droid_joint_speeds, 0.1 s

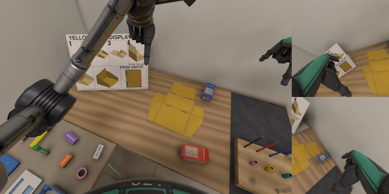R joints 37 106 -33 117 90 -52 23, 430 -414 306, 0 2 -100, 100 0 0, 72, tips 15 -12 123, 15 106 124, 6 44 75, -10 40 66, -21 39 60. L joints 62 8 -43 105 23 -115 49, 487 -1 338, 0 0 -100, -100 0 0, 72, tips 15 12 123, 15 -105 124, 6 -44 74, -10 -40 66, -22 -39 59. Torso joints 343. Base. Head 0 49. Camera 94 0 575, 63 0 -78, 0 -100 0

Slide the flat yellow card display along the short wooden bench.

[0.28, -0.31, -0.49, -0.01, -0.30, 0.17, 0.20, 0.25, 0.000, 0.000, 0.000, 0.000, 0.000, 0.000, 0.000, 0.000, 0.000, 0.000, 0.000, 0.000, 0.000, 0.000, 0.000, 0.00, 0.00, 0.01, 0.00, 0.00, 0.00, 0.00, 0.25, 0.000, 0.000, 0.000, 0.000, 0.000, 0.000, 0.000, 0.000, 0.000, 0.000, 0.000, 0.000, 0.000, 0.000, 0.000, -0.002, 0.000, 0.000, 0.00, 0.00, 0.00]
